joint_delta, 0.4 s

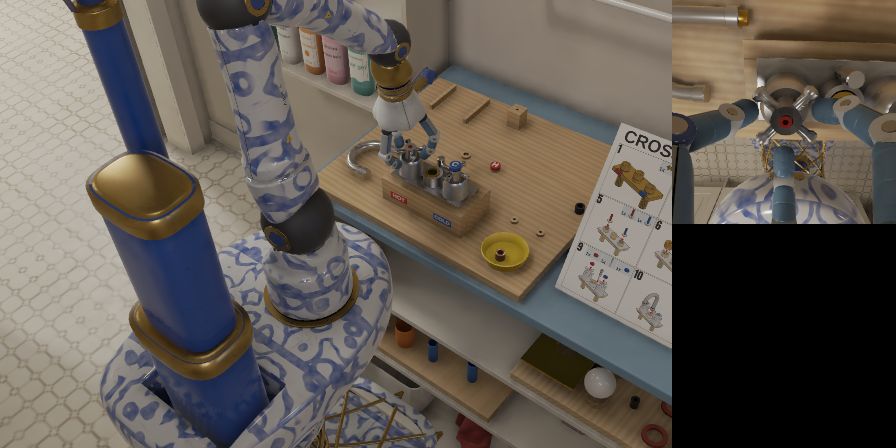R joints -97 13 -94 135 20 40 109, 379 42 878, 13 0 -99, -50 -86 -7, 43, tips 0 -30 146, 27 16 146, -23 13 146. Torso joints 432. Base. Camera -485 -652 1799, 49 52 -70, 65 -76 -10

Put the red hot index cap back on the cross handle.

R438510431489502528496501t500501500i499499500m497502500 B500500500
